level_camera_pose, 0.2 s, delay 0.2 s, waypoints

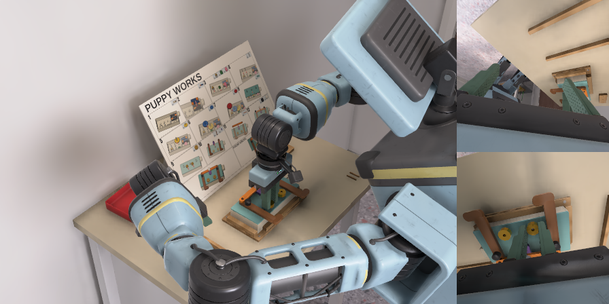R 90 1003 1053, 1 100 0, -63 0 -78, 20. L -53 955 879, 50 86 6, -14 1 99, 110. Base. Camera 1068, -1 63 78, 100 1 0
R523751513501600500437500422020 L487739470550586506486501599110 B500500500

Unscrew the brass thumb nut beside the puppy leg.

R523751513501600500517500401011
